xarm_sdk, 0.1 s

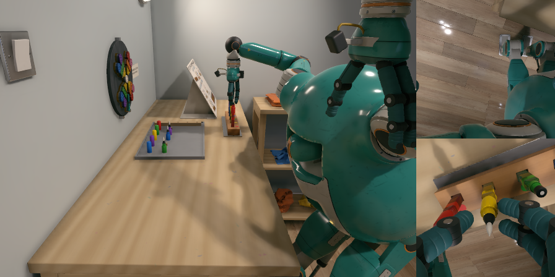R 157 -568 140, 0 2 -100, -53 -85 -2, 23, tips 0 -20 145, 12 20 147, -12 20 147. L 242 285 309, 0 0 -100, 0 -100 0, 126, tips 0 75 145, 12 -74 147, -12 -74 147. Base. Camera 580 645 441, -23 -91 -35, -97 25 0
right.set_servo_cartesian([156.9, -568.1, 140.2, -179.1, 0.7, -32.3])
right.set_gripper_position(156)
right.move_thumb(0.0, -20.3, 145.5)
right.move_index(11.5, 19.7, 146.7)
right.move_middle(-11.5, 20.2, 146.9)
left.set_servo_cartesian([242.4, 284.9, 308.9, 180.0, 0.0, 0.0])
left.set_gripper_position(850)
left.move_thumb(0.0, 75.1, 145.4)
left.move_index(11.5, -74.0, 146.6)
left.move_middle(-11.5, -74.0, 146.6)
base.move(0.0, 0.0, 0.0)

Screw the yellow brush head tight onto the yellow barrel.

right.set_servo_cartesian([156.0, -567.5, 141.2, -178.6, 0.6, -5.3])
right.move_thumb(0.0, -20.2, 145.4)
right.move_index(11.5, 20.6, 146.6)
right.move_middle(-11.5, 20.1, 147.0)
left.set_servo_cartesian([242.2, 284.7, 309.4, 180.0, 0.0, -0.1])
base.move(-0.1, -0.1, 0.0)
